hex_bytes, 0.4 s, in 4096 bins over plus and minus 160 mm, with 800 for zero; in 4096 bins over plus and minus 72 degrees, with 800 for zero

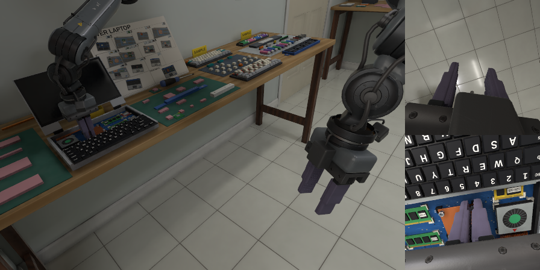R -407 421 692, 0 100 0, -72 0 -70, 7. L 179 369 325, -25 97 -7, -26 0 97, 43. Base. Camera 446, -5 55 83, 100 8 0

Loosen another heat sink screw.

8018018008097F87F7C268008008008008008008A8800800800
